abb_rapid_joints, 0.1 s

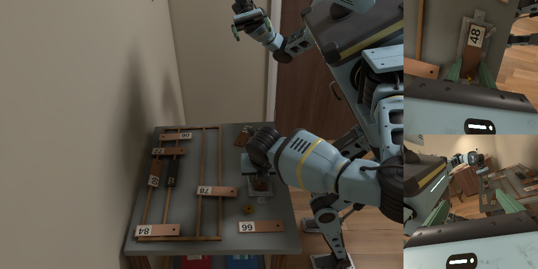R joints 54 40 9 121 -49 88 -26, 370 -215 271, -14 98 -15, 98 11 -19, 110. L joints 114 81 -95 126 -81 67 -49, 387 304 33, -1 -36 -93, -100 0 1, 40. Torso joints 359. Base. Camera 467 990 754, 9 -78 -62, -100 -5 -9
T_ROB_R: MoveAbsJ [54.2,40.5,9.2,121.3,-49.4,88.4,-26.4], vmax, fine, tool0;
T_ROB_R: g_MoveTo 110.0;
T_ROB_L: MoveAbsJ [114.2,80.5,-95.4,125.7,-81.5,66.8,-48.9], vmax, fine, tool0;
T_ROB_L: g_MoveTo 40.3;
Set_torso [359.1];
Set_base [0.0,0.0,0.0];

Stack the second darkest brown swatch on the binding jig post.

T_ROB_L: g_MoveTo 45.9;
Set_base [-0.1,0.0,0.0];
